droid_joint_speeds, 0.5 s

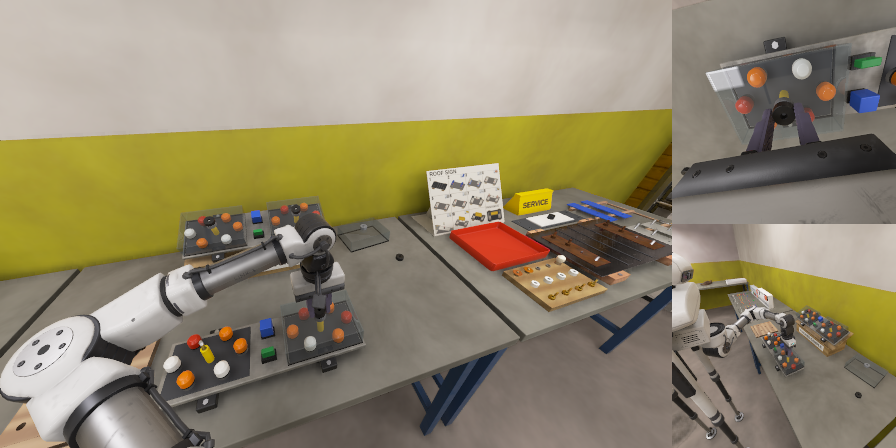R joints -50 93 77 127 -100 -99 99, 606 -90 115, 0 0 -100, -5 100 0, 29. Torso joints 619. Base. Camera 256 -26 582, 81 -25 -53, -29 -96 0

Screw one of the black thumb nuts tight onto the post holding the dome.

[0.00, -0.04, -0.01, 0.00, 0.01, -0.02, 1.63, 0.79, 0.001, 0.000, 0.000, 0.000]
